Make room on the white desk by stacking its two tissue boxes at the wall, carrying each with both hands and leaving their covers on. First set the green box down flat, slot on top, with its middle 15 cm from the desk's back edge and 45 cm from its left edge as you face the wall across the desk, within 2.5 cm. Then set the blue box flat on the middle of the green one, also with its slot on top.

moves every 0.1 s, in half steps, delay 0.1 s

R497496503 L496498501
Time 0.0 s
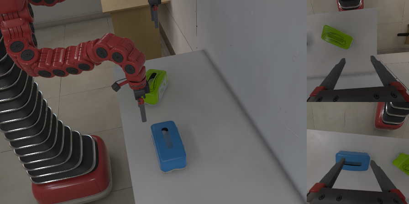C541 R468699460500600500480500598080e421636476 L483675607500600500480500598080e433604612

R497504507502496500500 L498504498498500498500
R501512514504492501500 L503516493493500497500
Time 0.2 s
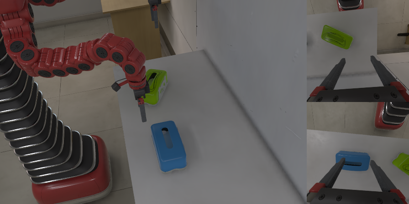C541 R467699460500600500480500598080e421636476 L483675607500600500480500598080e433604612

R505528525508486500500 L511532483488498492500
R513542540515478501500 L520552471481496488500
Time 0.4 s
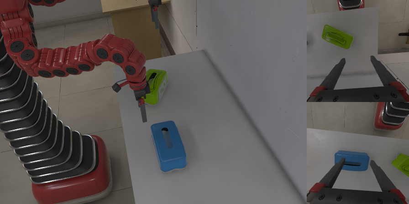C541 R468700461500600501478499597080e421637476 L484677606501600498480502598080e434605613

R518554554520472498500e514518481 L526566460472494485500e494572528
R524560566525468495500e514510470 L529570453467492480500e487568534
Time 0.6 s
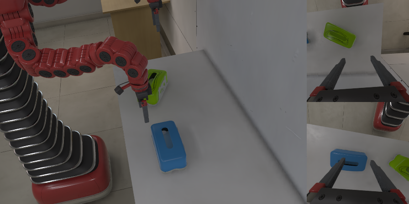C541 R469704464499600506472494596080e422639475 L486681604504600493479508598080e433610614

R527560570528470490500e511506465 L524570452463490479500e480576541
R530554575532474487500e514510470 L521562453461486480500e475592538
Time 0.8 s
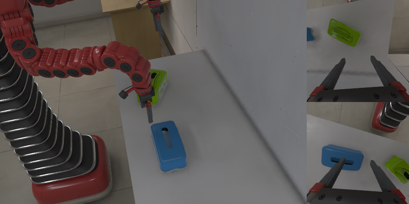C541 R472710470499599513462488592080e423640473 L488688600509598484478518596080e433615616

R534548574533478481500e513530483 L517554455459484480500e467606538
R542540573532480477500e509546494 L516546458459482480500e465614526
